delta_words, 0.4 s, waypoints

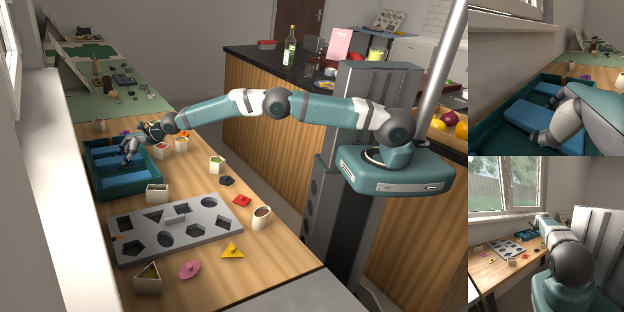R -366 603 1031, -54 73 -42, -57 5 82, 31, tips 15 14 124, 15 76 125, 6 45 62. Base. Camera 643, 3 48 88, 100 -5 0

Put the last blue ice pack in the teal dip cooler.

R down 12 tipaway 0 close 15t502521497i503480496m500500500 B500500500
